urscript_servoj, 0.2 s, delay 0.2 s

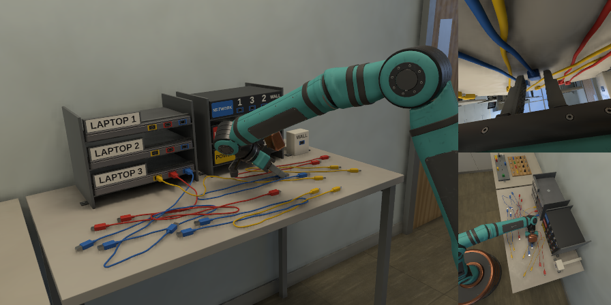R joints -28 19 97 -42 93 128, 725 179 19, -2 -77 -64, 100 -2 0, 28. Camera -329 789 471, 88 -37 -30, -40 -92 -5
servoj([-0.4836, 0.3344, 1.6922, -0.7395, 1.6194, 2.2413])
rq_move(190)

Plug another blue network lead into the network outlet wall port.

servoj([-0.4827, 0.3350, 1.6898, -0.7401, 1.6211, 2.2388])
rq_move(255)
